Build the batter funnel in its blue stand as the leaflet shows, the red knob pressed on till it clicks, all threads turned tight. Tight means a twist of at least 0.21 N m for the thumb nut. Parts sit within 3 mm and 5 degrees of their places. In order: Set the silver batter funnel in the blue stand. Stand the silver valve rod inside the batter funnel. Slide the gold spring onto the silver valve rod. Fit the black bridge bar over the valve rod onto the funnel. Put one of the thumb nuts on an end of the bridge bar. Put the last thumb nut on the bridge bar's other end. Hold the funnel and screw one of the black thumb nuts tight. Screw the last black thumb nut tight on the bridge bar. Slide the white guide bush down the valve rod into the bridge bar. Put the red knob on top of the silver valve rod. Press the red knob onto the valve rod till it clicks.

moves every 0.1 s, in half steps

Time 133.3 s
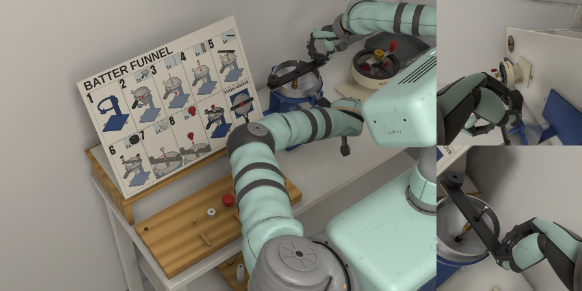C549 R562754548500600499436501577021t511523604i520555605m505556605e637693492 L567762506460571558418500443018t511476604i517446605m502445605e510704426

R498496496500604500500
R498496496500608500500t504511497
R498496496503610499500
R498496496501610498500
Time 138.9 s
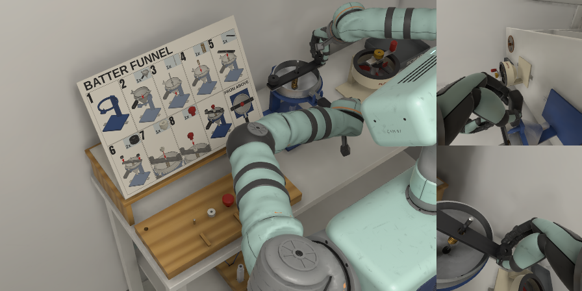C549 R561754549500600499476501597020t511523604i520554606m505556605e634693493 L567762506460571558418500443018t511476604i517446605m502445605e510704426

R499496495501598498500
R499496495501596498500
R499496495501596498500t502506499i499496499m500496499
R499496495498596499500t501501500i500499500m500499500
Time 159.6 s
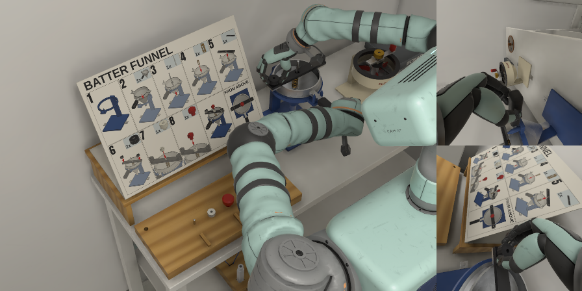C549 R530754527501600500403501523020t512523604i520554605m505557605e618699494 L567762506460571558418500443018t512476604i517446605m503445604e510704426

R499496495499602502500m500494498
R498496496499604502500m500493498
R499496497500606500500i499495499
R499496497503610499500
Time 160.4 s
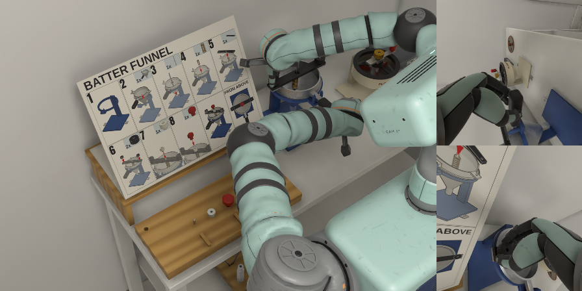C549 R530754527499600499529501596020t514523604i520555605m505557605e597689492 L567762506460571558418500443018t512476604i517446605m503445604e510704427

R500496496500600496500t499500500i500501500m500501500
R500496496501526498500t499499500i500501500m500502500
R502496497501440498500t499499500i500502500m500502500
R504496498501400498500t499498500i500502500m500502500
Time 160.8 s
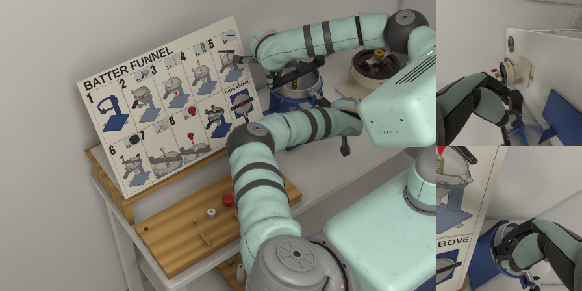C549 R530754527500600499527501596024t513522605i520558606m506559605e592689491 L567762506460571559418500443018t512476604i517446605m503445604e510704427

R502494497502392501500t499497500i500503500m500503500
R499494497502390501500m500502500e592514517
R498496496500390500500i499501499
R499496497500390500500
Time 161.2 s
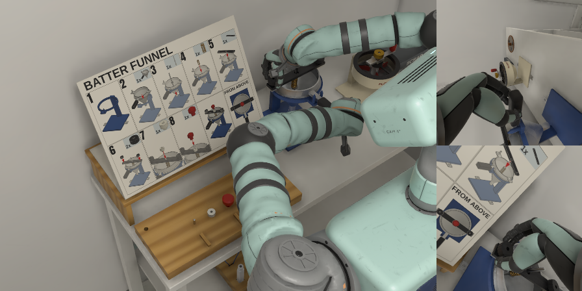C549 R530754526501600499447501585029t513519605i520560605m506562605e612692495 L567762506460571558418500443018t512476604i517446605m503445604e510704426

R500496500500390500500t500499500
R500496500500396500500
R500494500501400503500i500500501
R499494502501398503500t500499500
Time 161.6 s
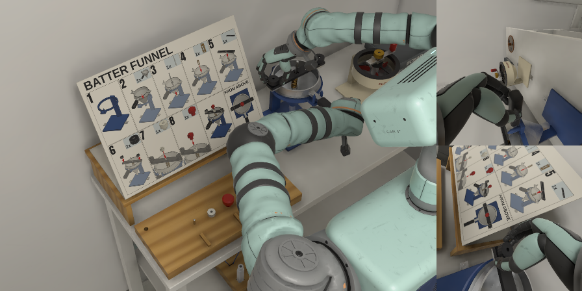C549 R530754527501600500402501521030t513519604i520561605m506562605e619696495 L567762506460571558418500443018t512476604i517446605m503445604e510704426

R497496501499394502500t500501500m500498500
R498498496499392502500t500505500i500495500m500495500
R499496495502394501500i500494500m500495500
R499496495502456501500t500505500i500494500m500495500
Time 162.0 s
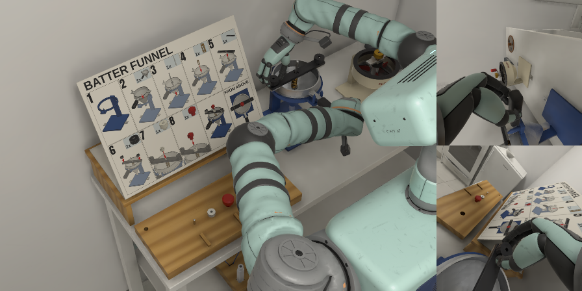C549 R529754527499600500414499449023t513521605i520557606m506557606e603705492 L567762506460571558418500443018t512476604i517446605m503445605e510704426

R499496495500546500500t500502499i500498499m500499499
R503496495501596498500t500507498i500498499m500498499
R503496495501608498500t502512497i500496498m500496498e578476506
R499494495502606501500i499495498m499494498
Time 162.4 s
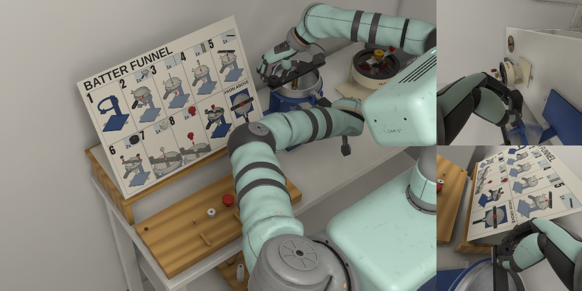C549 R530754527501600500401501516021t512523604i520556605m506557605e617702494 L567762506460570558418500443018t512476604i517446605m503445604e510704426

R497494494501600503500t503511498i499493499m499493498
R497496494499602502500
R498496496500606500500i499493499
R498494496502608501500i499493498
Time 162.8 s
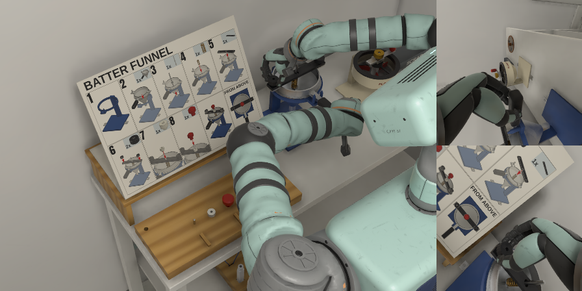C549 R530754527500600498441501581020t512523604i520556606m505557605e617694495 L567762506460571558418500443018t512476604i517446605m503445604e510704426

R498494496503610499500
R499496497503612499500
R499496497503610499500e405486484
R499494497501610498500t501505499i499496499m500497499
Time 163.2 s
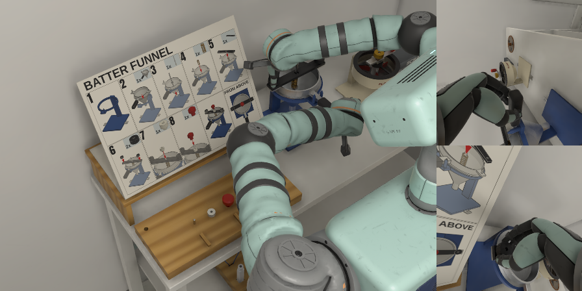C549 R530754527499600499521501598020t513523604i520556605m505556605e600692493 L567762506460571558418500443018t512476604i517446605m503445604e510704426

R499494497502612497500t499500500i500500501m500501500
R498494496502560497500t499499500i500501500m500502500
R499494495503470499500t499499500i500502500m500502500
R502496497502412501500t500498500i500502499m500502500
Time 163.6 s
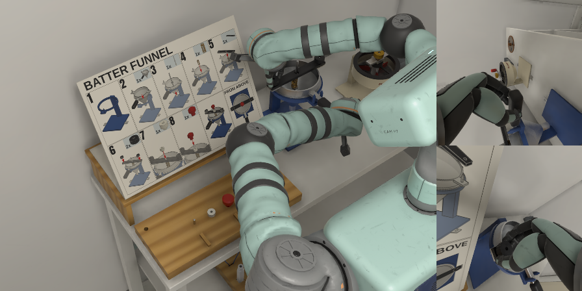C549 R530754527500600499535501594024t512522605i520559606m505558605e591691490 L567762506460571559418500443018t512476604i517446605m503445604e510704427

R502494497502394501500t500497500i500502500m500503500
R499494497502390501500t500496500i500503500m500503500
R498496496502390501500e583510512 Lm501508497
R498496496500390500500i500501500
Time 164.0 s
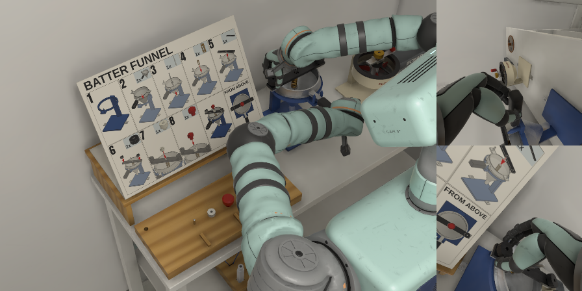C549 R530754526501600500454501589031t512518605i520562606m505561605e611694494 L567762506460571558418500443018t512476604i517446605m503445605e510704426

R499496497500390500500
R501496498499394502500
R500496500499396502500
R499496502500396500500
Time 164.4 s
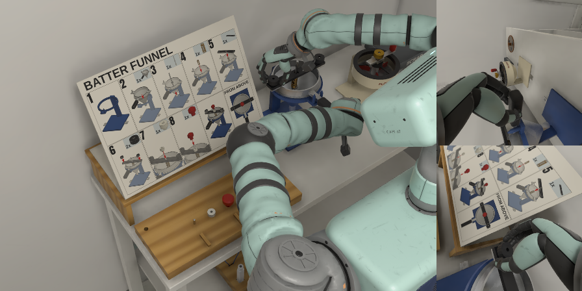C549 R530754527502600500404502527031t512518605i520562606m505561605e619697495 L567762506460570558418500443018t512476604i517446605m504445605e510704427

R498496499499394502500
R498496496501390503500t501506500i500493500m501495500
R498498496501390503500
R499498495500412500500i500493500m500495500
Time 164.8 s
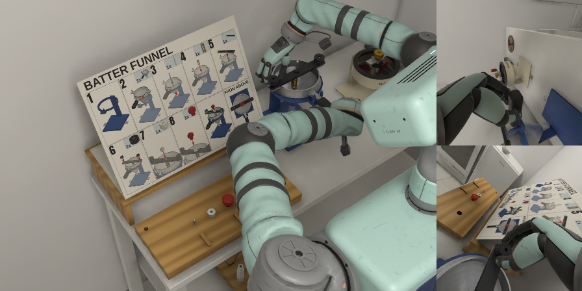C549 R530754527499600499414499449023t513521605i521557606m506558605e604706493 L567762506460571558418500443018t512476604i517446605m504445605e510704427

R500496493500454500500t500501500i499497499m500499500
Rt500505499i499497499m500498499
Rt500510497i499495498m500497498
R501496494i500496499m500497499
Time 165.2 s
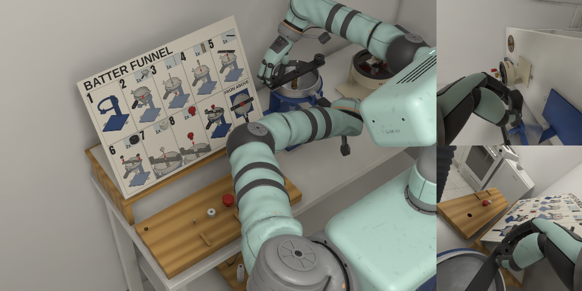C549 R530754527499600499421499439021t513522604i520555605m505557605e596705491 L567762506460570558418500443018t512476604i517446605m504445605e510704427

Ri500495499m500496499
hold
R499494497501522498500
R499494497501564498500i499496499
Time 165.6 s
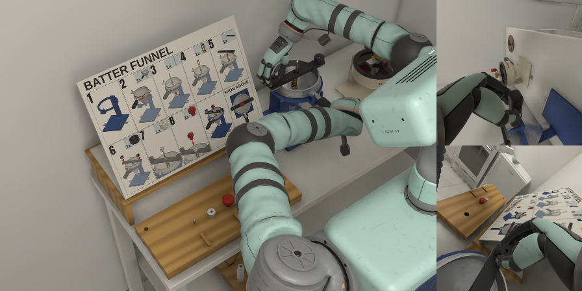C549 R530754527501600500413501451020t513522604i521554605m506556605e599705492 L567762506460571558418500443018t512476604i517446605m504445605e510704427

R500496496502596501500e608486517
R501494494502608501500
R501494494500608500500t501511498i499496499m499496499
R500496493499602502500t502512497i499495498m499495498
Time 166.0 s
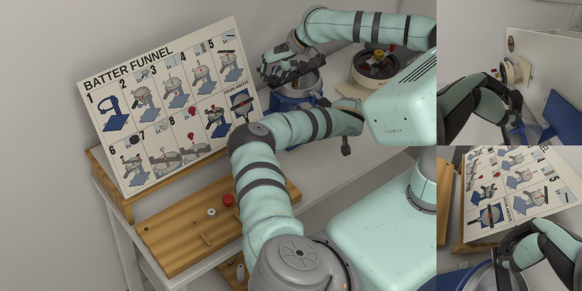C549 R530754527501600500404501529020t512523604i520554605m505557605e618698494 L567762506460571558418500443018t512476604i517446605m504445605e510704426

R499496495499600502500t503513497
R498496496500604500500t503512497m500494498
R499496497502608501500t503511497
R501494498503612499500i499493499m500493498
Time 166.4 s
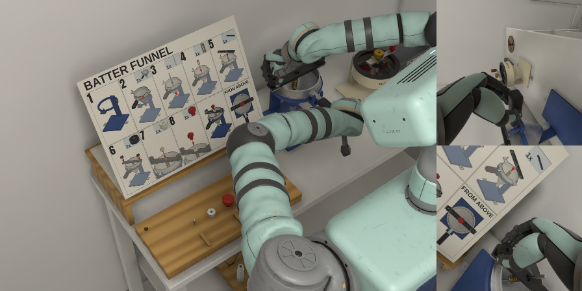C549 R530754526499600499454501589020t513524604i520555605m505557605e614691495 L567762506460571558418500443018t512476604i517446605m504445605e510704426

R501494498501612498500
R498494499501610498500
R499496497502610497500t500507499i499495499m500495499
R502496497502610497500t500502500i500499500m500499500e389494468
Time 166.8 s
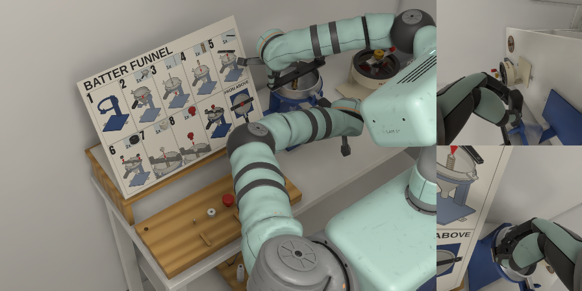C549 R530754527499600499535501593020t514523605i521555606m505557605e596690492 L567762506460571558418500443018t512476604i517446605m504445605e510704426

R500494496501582498500t499500500i500501500m500501500
R500494496501498498500t500499500i500502500m500502500
R502496497501424498500t500498500i500502500m500502500
R504496498501396498500t500497500i500503500m500503500
